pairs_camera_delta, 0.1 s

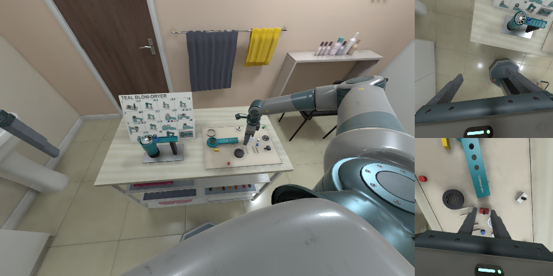R 245 16 885, 0 62 78, 30 -75 59, 40. L -466 58 343, 0 62 79, 91 -32 25, 128. Base. Head -24 52. Camera 1581, 0 -61 -79

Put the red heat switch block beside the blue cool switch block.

R: position x=+0 y=+4 z=+5 rotation rx=+0.2 ry=+0.0 rz=+0.0 | L: position x=+0 y=+0 z=+0 | base forward=+0 left=+0 turn_left=+0.0
